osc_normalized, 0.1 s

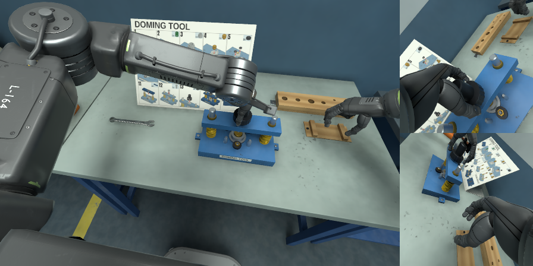R 512 -316 133, 0 0 -100, 54 84 0, 40, tips 12 13 105, 20 65 105, 5 66 105, -8 34 56, -18 33 50. L 509 -51 144, 0 0 -100, -95 31 0, 56, tips 13 -5 105, 20 -73 106, 5 -74 105, -8 -34 54, -18 -33 49. Base. Head 9 53. Camera 127 10 547, 59 10 -80, 16 -99 0

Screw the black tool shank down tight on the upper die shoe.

[0.000, 0.000, 0.000, 0.000, 0.000, 0.000, -0.01, 0.000, 0.000, 0.000, 0.000, 0.000, 0.000, 0.000, 0.000, 0.000, 0.000, 0.000, 0.000, 0.000, 0.000, 0.000, 0.000, 0.000, 0.000, 0.000, 0.000, 0.000, -0.37, 0.000, -0.006, 0.000, 0.000, 0.007, 0.000, 0.000, 0.011, -0.002, 0.000, 0.000, 0.000, 0.000, 0.000, 0.000, 0.000, 0.000, 0.000, 0.000, 0.000]
